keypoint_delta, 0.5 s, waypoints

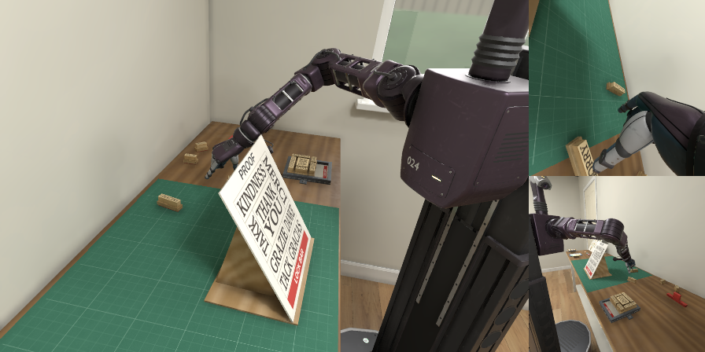R -93 488 886, -16 95 28, -87 0 -50, 55, tips 12 -7 104, 13 86 105, 5 36 62, -8 33 55, -18 33 50. Base. Camera 1363, 3 48 88, 100 -7 0

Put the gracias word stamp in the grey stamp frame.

R361510430569498455544498566t500500500i500500500m500500500r500500500l500500500 B500500500
